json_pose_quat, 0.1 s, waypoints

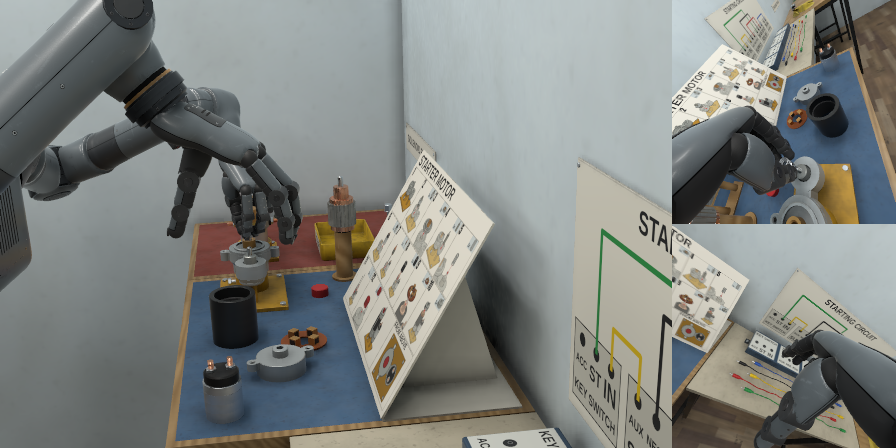R 501 -220 1186, 0 0 -100, 100 0 0, 96, tips 17 -13 122, 29 106 123, 6 107 125, -18 107 121. L 407 359 994, 0 -1 -100, -66 75 -1, 7, tips 17 -34 124, 24 -57 125, 6 -57 124, -13 -41 60. Base. Camera 675 -1080 1461, -7 95 -31, 100 6 -5
{"right": {"position": [0.501, -0.220, 1.186], "rotation": [0.000, -0.707, -0.707, 0.000], "gripper": 0.096, "thumb": [0.017, -0.013, 0.122], "index": [0.029, 0.106, 0.123], "middle": [0.006, 0.107, 0.125], "ring": [-0.018, 0.107, 0.121]}, "left": {"position": [0.407, 0.359, 0.994], "rotation": [0.003, 0.351, -0.936, 0.005], "gripper": 0.007, "thumb": [0.017, -0.034, 0.124], "index": [0.024, -0.057, 0.125], "middle": [0.006, -0.057, 0.124], "ring": [-0.013, -0.041, 0.060]}, "base": [0.000, 0.000, 0.000]}

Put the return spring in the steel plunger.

{"right": {"position": [0.502, -0.220, 1.186]}, "left": {"position": [0.408, 0.358, 0.975], "rotation": [0.002, 0.351, -0.936, 0.004], "gripper": 0.000, "thumb": [0.017, -0.039, 0.122], "index": [0.024, -0.053, 0.124], "middle": [0.006, -0.056, 0.124]}}
